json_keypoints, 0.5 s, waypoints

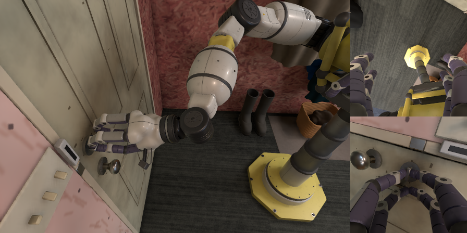R 1134 -307 1103, 78 -55 -28, 38 6 92, 5, tips 31 -16 235, 29 14 234, -29 10 233, -29 -9 233. L 455 111 1231, 0 0 -100, -21 -98 0, 202, tips 29 117 235, 29 -117 234, -29 -117 234, -29 117 234. Camera 1077 154 1620, -30 -60 -74, -88 48 -3
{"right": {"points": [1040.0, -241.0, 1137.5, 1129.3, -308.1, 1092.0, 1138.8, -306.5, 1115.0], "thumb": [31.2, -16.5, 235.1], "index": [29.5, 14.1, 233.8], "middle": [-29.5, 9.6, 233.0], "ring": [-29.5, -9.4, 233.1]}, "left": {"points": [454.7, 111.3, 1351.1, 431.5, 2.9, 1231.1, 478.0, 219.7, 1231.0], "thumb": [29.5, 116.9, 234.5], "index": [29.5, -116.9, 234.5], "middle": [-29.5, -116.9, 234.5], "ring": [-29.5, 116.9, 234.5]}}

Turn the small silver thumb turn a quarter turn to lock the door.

{"right": {"points": [1023.9, -234.1, 1144.2, 1107.2, -300.9, 1081.7, 1130.4, -296.6, 1137.3], "thumb": [30.0, -37.7, 233.9], "index": [29.5, 34.5, 234.1], "middle": [-29.5, 32.2, 234.0], "ring": [-29.5, -32.0, 234.1]}, "left": {"points": [454.3, 111.3, 1351.2, 431.1, 2.9, 1231.2, 477.6, 219.7, 1231.2]}}
